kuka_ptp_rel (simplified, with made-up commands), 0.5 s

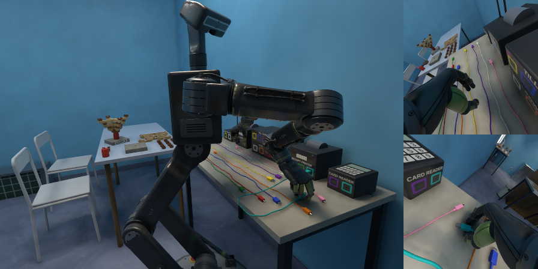R joints 83 9 -123 109 -125 95 -9, 388 -70 17, 12 7 -99, 53 -85 0, 25, tips 15 27 124, 24 67 125, 6 67 125, -10 40 66, -21 39 59. L joints 99 72 -133 138 -108 107 21, 211 391 95, 3 13 -99, 61 -78 -8, 27, tips 15 -26 124, 23 -68 125, 6 -68 125, -10 -40 66, -22 -39 59. Torso joints 428. Base. Camera 91 -815 444, -8 97 -24, 100 7 -5

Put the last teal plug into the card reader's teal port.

R: PTP_REL {A1 -0.34, A2 -0.13, A3 -0.31, A4 -0.56, A5 -0.30, A6 -0.38, A7 -0.07}
R: GRIP(25.2)
L: PTP_REL {A1 0.00, A2 -0.04, A3 0.02, A4 -0.06, A5 0.04, A6 -0.01, A7 -0.04}
L: GRIP(27.2)
